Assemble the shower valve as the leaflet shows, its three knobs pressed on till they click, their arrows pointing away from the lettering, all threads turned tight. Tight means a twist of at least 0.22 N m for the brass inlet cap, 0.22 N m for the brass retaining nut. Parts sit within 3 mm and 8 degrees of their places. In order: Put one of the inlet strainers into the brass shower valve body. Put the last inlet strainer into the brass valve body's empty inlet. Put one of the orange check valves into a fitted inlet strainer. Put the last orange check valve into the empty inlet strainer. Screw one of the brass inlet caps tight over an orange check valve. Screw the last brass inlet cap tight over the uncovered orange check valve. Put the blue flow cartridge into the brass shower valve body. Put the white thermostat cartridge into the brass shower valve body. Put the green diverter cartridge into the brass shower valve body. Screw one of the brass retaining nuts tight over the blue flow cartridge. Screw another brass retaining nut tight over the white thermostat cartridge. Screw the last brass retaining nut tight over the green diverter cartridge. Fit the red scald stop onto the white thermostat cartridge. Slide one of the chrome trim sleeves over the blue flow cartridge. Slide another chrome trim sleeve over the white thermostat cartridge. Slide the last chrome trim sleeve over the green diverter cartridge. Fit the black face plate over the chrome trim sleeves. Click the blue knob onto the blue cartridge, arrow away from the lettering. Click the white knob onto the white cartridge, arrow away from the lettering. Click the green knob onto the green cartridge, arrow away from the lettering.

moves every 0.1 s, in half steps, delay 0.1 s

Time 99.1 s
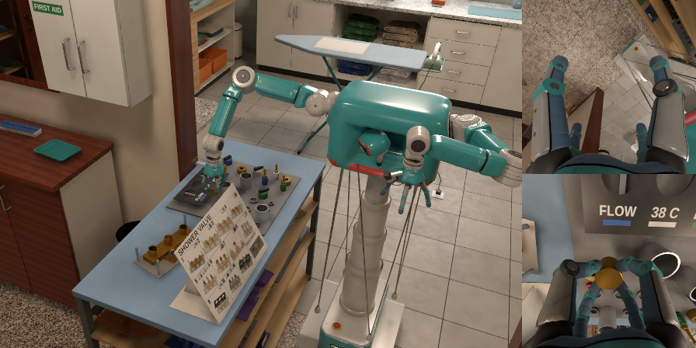C533 R458805687500600500590500544029t500479623i521500622m500521623r478500623e487703732 L623736583500600500408500538126t500573623i573500623m500427623r427500623e692697574

R463494384500480500500
R465494391500482500500e489562415
R471496416499486502500
R482496444499490502500
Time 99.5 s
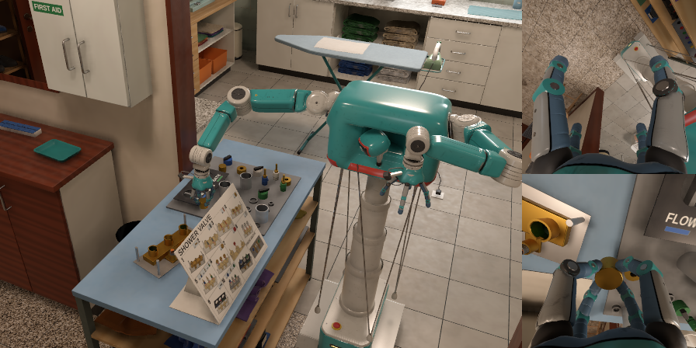C533 R449804662501600500583499556029t500479623i521500622m500521623r478500623e483719717 L623736583500600500408501538126t500573623i573500623m500427623r427500623e692697574

R494496473
R498496493
hold
hold
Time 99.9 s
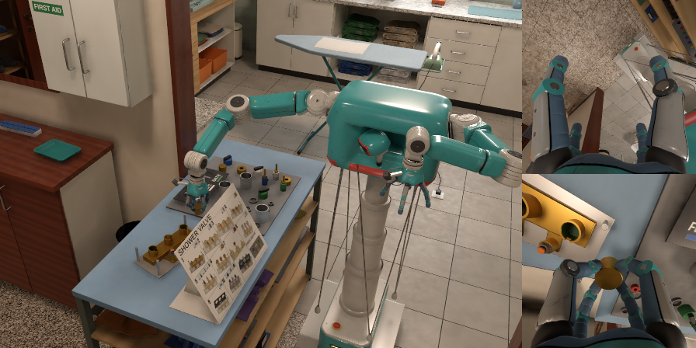C533 R446804654500600500580500560029t500479623i521500622m500521623r478500623e483723710 L623736583501600500408501538126t500573623i573500623m500427623r427500623e692697574

hold
hold
hold
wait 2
B503500500
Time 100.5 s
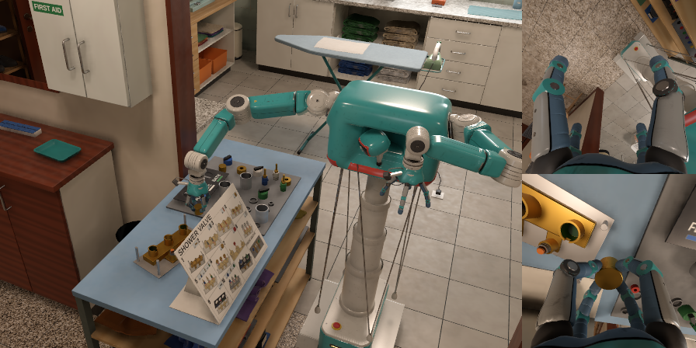C533 R446804654500600500580500560029t500479623i521500622m500521623r478500623e483723710 L623736583501600500408501538126t500573623i573500623m500427623r427500623e692697574

B513500500
R500498500 B527500500
B539500500
B549500500
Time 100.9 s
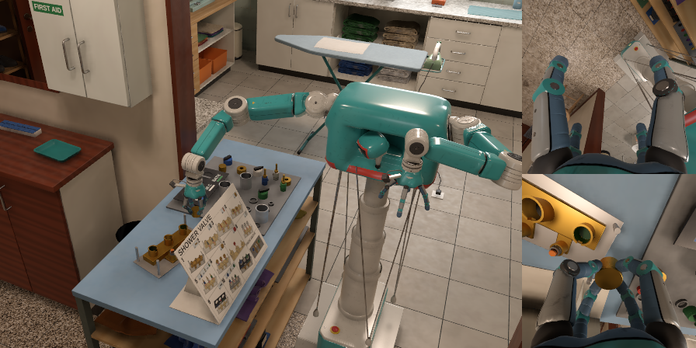C533 R442804645500600500580500560029t500479623i521500622m500521623r478500623e479723700 L619736573500600500408501538126t500573623i573500623m500427623r427500623e688697564

B557500500
B560500500
B559500500
B556500500
